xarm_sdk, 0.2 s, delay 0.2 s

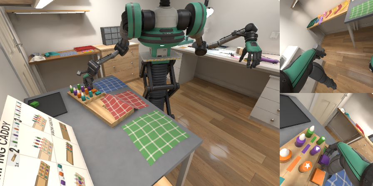R 7 -556 36, -2 0 -100, -76 -64 1, 29, tips 15 26 124, 24 70 125, 6 70 125, -10 43 56, -22 41 51. L 240 503 221, 0 0 -100, -94 34 0, 96, tips 15 12 123, 21 -106 124, 4 -106 125, -13 -107 122, -28 -104 102. Base. Camera 940 -320 512, -84 14 -52, 18 98 -2
right.set_servo_cartesian([7.0, -556.0, 35.5, 179.2, 0.6, -49.9])
right.set_gripper_position(257)
right.move_thumb(15.2, 25.6, 124.1)
right.move_index(23.6, 69.7, 125.0)
right.move_middle(6.1, 69.7, 125.1)
right.move_ring(-10.0, 43.4, 55.8)
right.move_little(-22.0, 41.5, 50.8)
left.set_servo_cartesian([239.9, 502.6, 221.4, 179.9, -0.1, -109.6])
left.set_gripper_position(850)
left.move_thumb(15.0, 12.0, 123.1)
left.move_index(21.1, -105.7, 124.2)
left.move_middle(4.0, -106.2, 125.3)
left.move_ring(-12.5, -106.9, 121.5)
left.move_little(-28.1, -104.4, 102.2)
base.move(0.0, 0.0, 0.0)

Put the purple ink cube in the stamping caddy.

right.set_servo_cartesian([6.9, -556.0, 32.4, 179.2, 0.6, -49.9])
right.set_gripper_position(129)
right.move_thumb(17.0, 42.6, 119.3)
right.move_index(22.8, 61.2, 123.2)
right.move_middle(5.5, 61.2, 122.1)
right.move_ring(-10.1, 43.6, 55.6)
right.move_little(-21.7, 41.5, 50.7)
left.set_servo_cartesian([240.0, 502.6, 221.3, 179.9, -0.1, -109.6])
